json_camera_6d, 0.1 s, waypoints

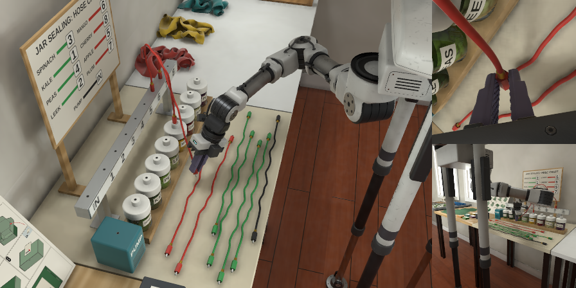R -63 73 1420, -39 78 49, 71 -8 70, 13. Base. Camera 1896, 0 -73 -69
{"arm": {"position": [-0.063, 0.073, 1.420], "rotation": [-0.581, -0.619, 0.528, 0.713, -0.075, 0.697], "gripper": 0.013}, "base": [0.000, 0.000, 0.000]}

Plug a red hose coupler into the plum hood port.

{"arm": {"position": [-0.050, -0.031, 1.470], "rotation": [-0.622, -0.733, 0.276, 0.605, -0.227, 0.763], "gripper": 0.000}, "base": [0.000, 0.000, 0.000]}
